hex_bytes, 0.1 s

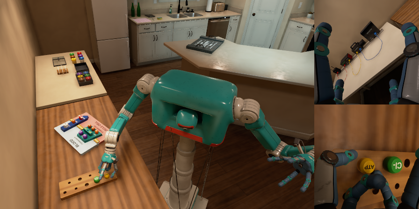R -254 1006 741, -11 81 -57, -98 0 20, 39, tips 0 -28 123, 94 0 110, 0 25 123, 17 0 79. L 502 651 501, -91 14 -38, -38 3 92, 126, tips 0 73 123, 73 0 123, 0 -73 123, -73 0 123. Base. Camera 1904, 2 57 82, 100 -3 0

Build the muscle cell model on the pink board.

800800800800800800B4C80083A8008008008008007CE800800800800800800800800800800000800800800800800800800800800800800800800800800
